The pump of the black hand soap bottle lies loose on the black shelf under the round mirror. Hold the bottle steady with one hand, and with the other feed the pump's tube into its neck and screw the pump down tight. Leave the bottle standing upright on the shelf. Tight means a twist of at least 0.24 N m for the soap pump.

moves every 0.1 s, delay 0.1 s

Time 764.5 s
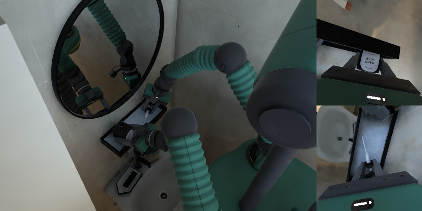C551 R491755451466594507408466519029e556637407 L464747415421542544452500413065e516646354

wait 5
R500493498 L499494499
R501485497 L499488500
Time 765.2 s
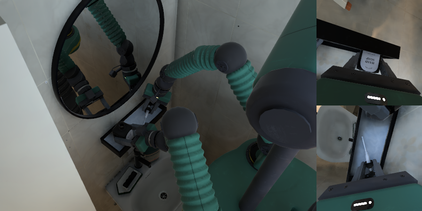C551 R491755451466594507408466519028e556637407 L464747415421542544452500412065e516646354

R506472494501498500500 L498480501
R512461489502495499500 L499476501
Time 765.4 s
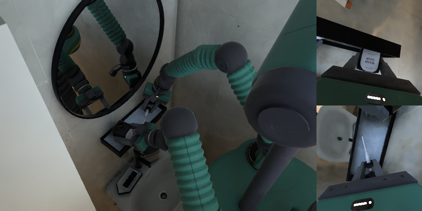C551 R491752451466594507408466519028e557636406 L464745416421543544452500413065e517645353

R517454484504487498500 L500476499
R520452481506478496500 L502479497
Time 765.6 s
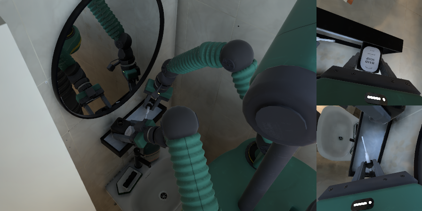C551 R493745450466594507407465516028e561631402 L463741417421543544452500413065e517642350

R521452480508470493500 L507487495501502501500
R521453481509465489500 L514495491501503500500
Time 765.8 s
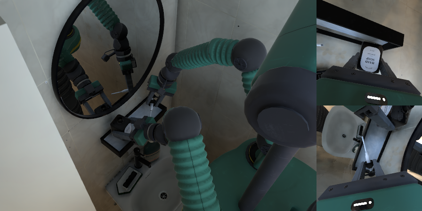C551 R497735446467594507406467500028e567626397 L463737417421543544451500413065e518639348

R521453482508463487500 L524498486500505500500
R520452482506461487500 L533498482500508500500
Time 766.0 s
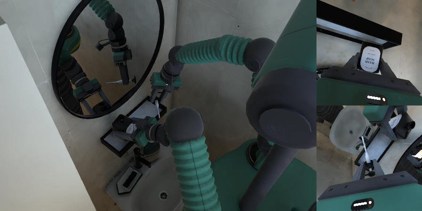C551 R501725442472596506407474474028e572622392 L466736415422542546449501414065e519638346

R515452482505460487500 L537498481500508500500
R509454482506460489500 L533498482500507501500
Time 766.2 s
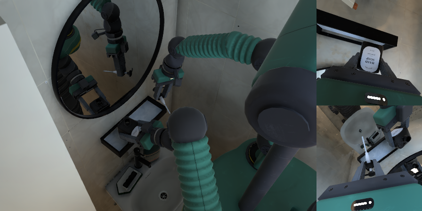C551 R505715439479598504416484448028e576620389 L473736412425543550444500417065e521635344

R498460481508461496500 L522499488500505501500
R490469480509461505500 L510499493
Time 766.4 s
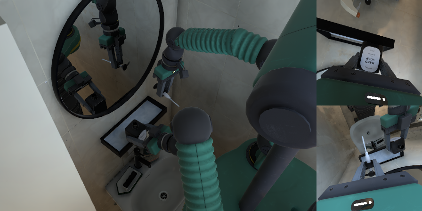C551 R508705435486599503434493425028e578619387 L481735408428542554440500420065e523633343

R485479478509462515500 L503499497
R482488477507463524500
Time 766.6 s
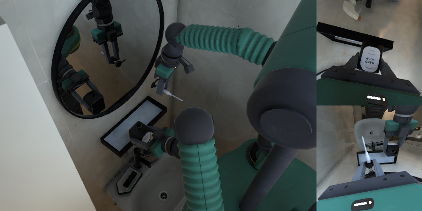C551 R506700432484599505452497412028e581618384 L483736407429542556438500421065e524633343

R483493478504465529500
R485496480500468530500
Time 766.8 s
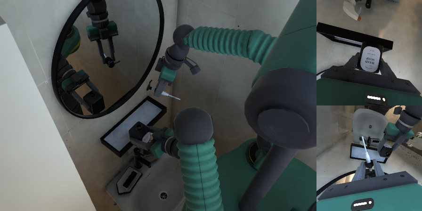C551 R502697428471595504479498402028e588616379 L483736407429542556438500421065e524633343

R486497481497470529500 L501498499
R485497482493471529500
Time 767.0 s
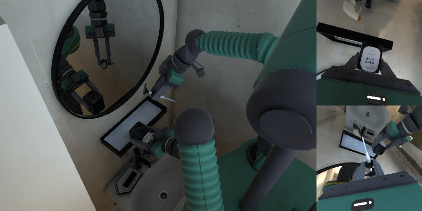C551 R498696422447585493510498401028e591616377 L483736406429542556438500421065e524633343

R482497480488470531500
R480497478484469534500
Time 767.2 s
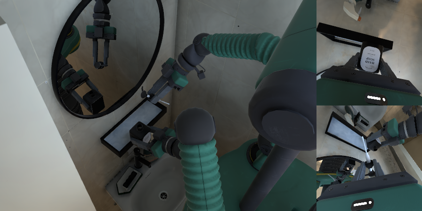C551 R496696418435572476532498405028e589616381 L483736407429542556438500421065e524633343

R480496477481476535500
R482495478478485532500
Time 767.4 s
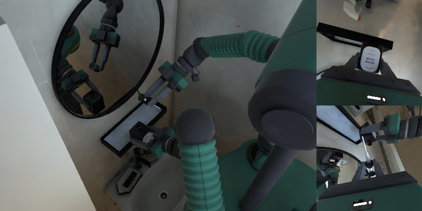C551 R492695414429558459548498413028e581620392 L483736407429542556438500421065e524633343

R486495480480493526500
R489496483483498520500
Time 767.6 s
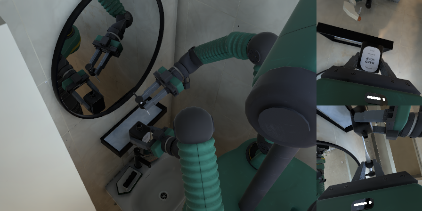C551 R487695409426526438564500423028e574626403 L483736407429543556438500421065e524633343

R494497487489501513500
R498498492495501506500
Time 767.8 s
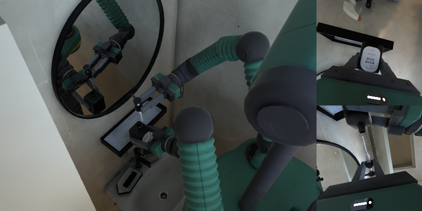C551 R484694406425507435565500424028e570631410 L483736407429542556438500421065e524633343

hold
hold
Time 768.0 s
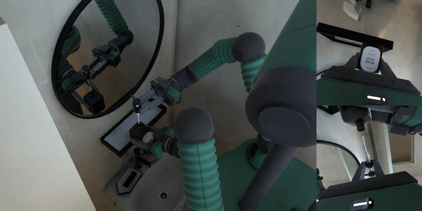C551 R484694405424500435565500424028e569633412 L483736407429542556438500421065e524633343

hold
R501501499
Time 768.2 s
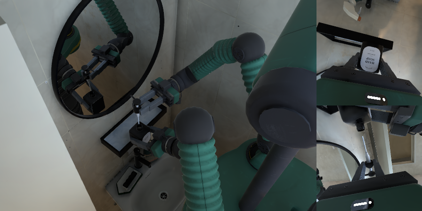C551 R484694405424500435565500424028e569633412 L483736407429542556438500421065e524633343

R501506499
R501515498
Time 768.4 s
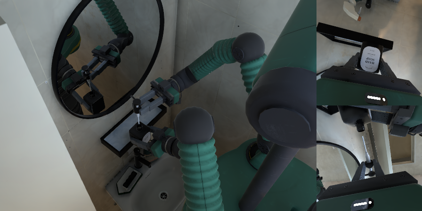C551 R484695405424500435565500424028e569633413 L483736407429542556438500421065e524633343

R500524498501500499500
R500531498502500498500
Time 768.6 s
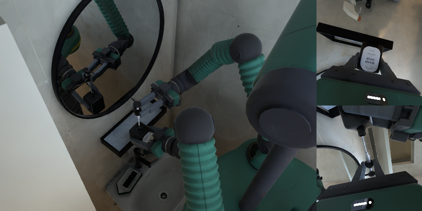C551 R484699405424500435565500424028e568635414 L483736407429542556438500421065e524633343

R500534498503500497500
R500531498504500496500
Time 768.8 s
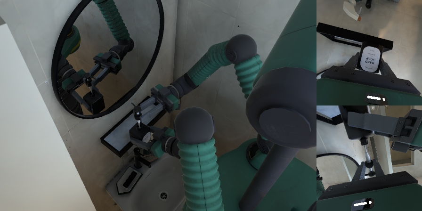C551 R484705405424502435565500424028e566638417 L483736407429542556438500421065e524633343

R500524498504500495500
R501515497504500495500
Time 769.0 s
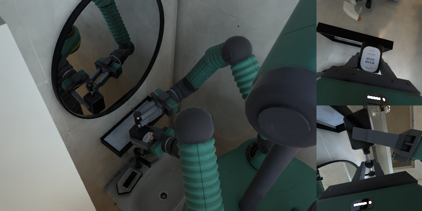C551 R484713405424506435565500424028e564641419 L483736407429542556438500421065e524633343

R501507497503500497500e495500496
R501502498502500498500
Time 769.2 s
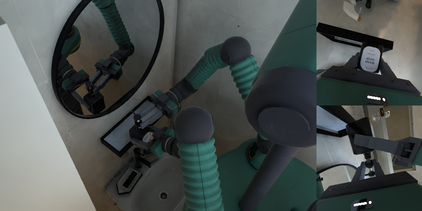C551 R484716405425509435565500424028e563642420 L483736407429542556438500421065e524633343

R500499498
hold
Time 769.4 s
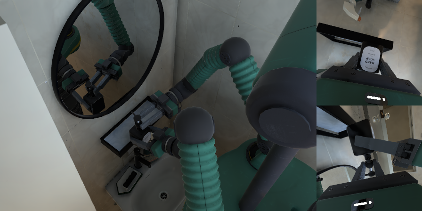C551 R484717405425511435565500424028e562641418 L483736407429542556438500421065e524633343

hold
hold
R502500499501500500500
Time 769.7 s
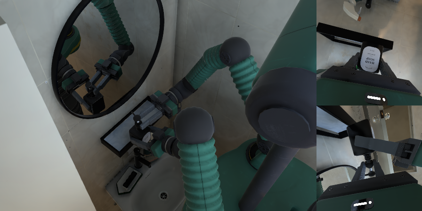C551 R484717405425512435565500424028e562641418 L483736407429542556438500421065e524633343

R503501500502500499500
R503502500501500499500 L500498497501500500500
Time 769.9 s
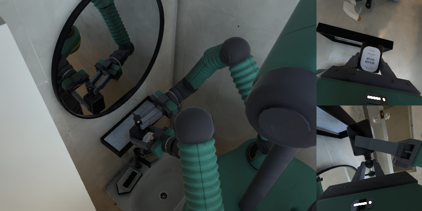C551 R484717405425512435565500424028e562641418 L483736407429542556438500421065e524633343

R502502500
R502501500500500500500
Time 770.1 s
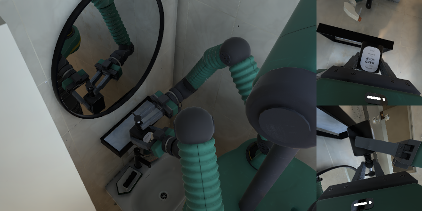C551 R484717405425512435566500424028e562641418 L484736407429542556438500422065e524633343

R502501501500501501500 L499497497
R502501500500501501500
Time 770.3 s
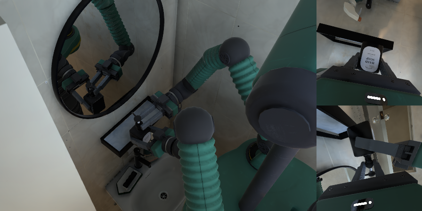C551 R484718405425512435566500425028e562642419 L483736407429542556438500422065e524633343

R502501500500500501500
R502501500499500501500
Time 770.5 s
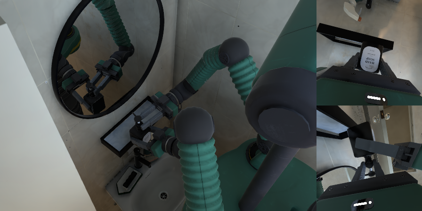C551 R484718405425510435565500424028e562643420 L483736407429542556438500422065e524633343

R502501500499500501500
R502501500499501501500
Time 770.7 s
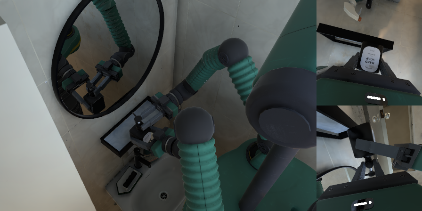C551 R484718405425508435566500424028e561644420 L483736407429542556438500422065e524633343

R501502500499501502500
R501502500499500502500
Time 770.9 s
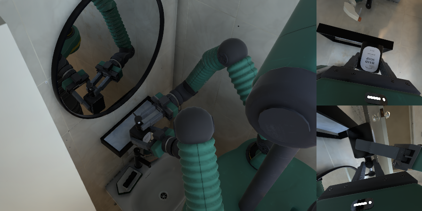C551 R484719405424507435565500424028e561645421 L483736407429542556438500422065e524633343

R501502499499500502500 L500496497501500500500
R501503499498500502500
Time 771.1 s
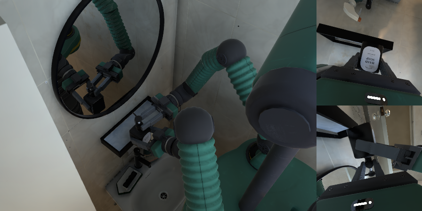C551 R484719405424505435565500424028e561646422 L483736407429543556438500422065e524633343

R500504498498500503500
R500505499
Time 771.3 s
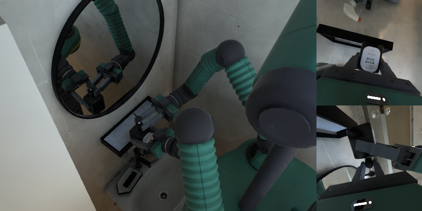C551 R484719405425500434566499425028e560648424 L483737407429543556438500422065e523633343

R501498498501500499500 L501498498500500500500
R501498499 L501497498
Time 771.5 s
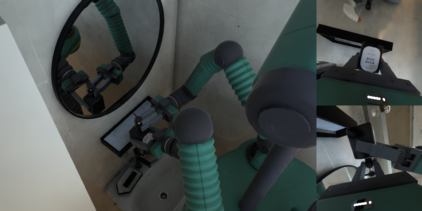C551 R484719405425499434566500425028e560650425 L483737407429544556438500422065e523633343

hold
hold
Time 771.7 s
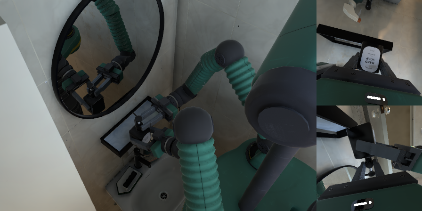C551 R484719405425501434566500425028e560648424 L483737407429544556438500422065e523633343

hold
hold
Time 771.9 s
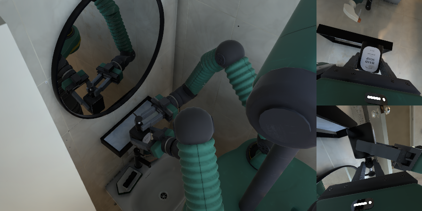C551 R484719405425500434566500425028e560649424 L483737407430544556438500422065e523633343

R500497498500501500500
R501495497501502499500 L501497498501500501500
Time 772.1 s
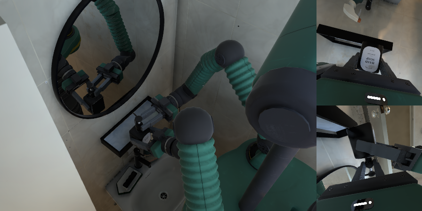C551 R484719405425500434566499425028e560649424 L483737407430544556438500422065e523633343

R501493497503501497500 L501496498
R500493497505500496500 L501496498501500501500
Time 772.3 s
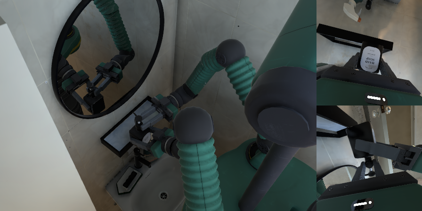C551 R484719405424501435565499424028e561647424 L483737407429543556438500422065e523633343

R500494497505500496500 L500496498
R500496497505500496500 L500497498
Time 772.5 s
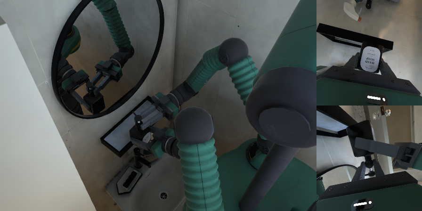C551 R484717405424507436565500424028e562644421 L483736407429542556438500422065e524633343

R500497498
hold
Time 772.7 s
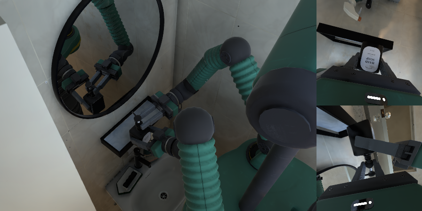C551 R484717404424511436565501424028e562642419 L483736407429542556438500422065e524633343

hold
R501499499500500499500
